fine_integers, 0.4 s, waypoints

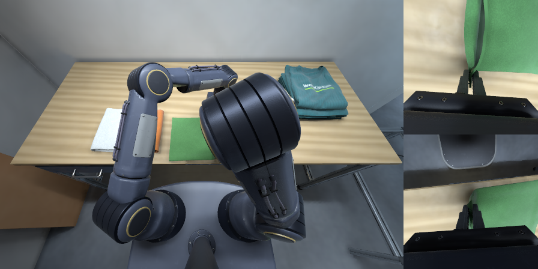R 322 -77 871, 0 11 -99, 0 99 11, 8. L 527 -71 869, 1 11 -99, -5 99 11, 8. Base. Head 0 60. Camera 39 0 1495, 50 0 -87, 0 -100 0
32239,-7674,87126,-14,-31354,-1711,753,52664,-7070,86941,-775,31276,1668,771,0,0,0,-4,10509

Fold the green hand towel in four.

32024,-4227,89987,-23,-31394,448,558,52500,-3626,89829,-675,31429,-474,678,18,-9,-1,-2,10505
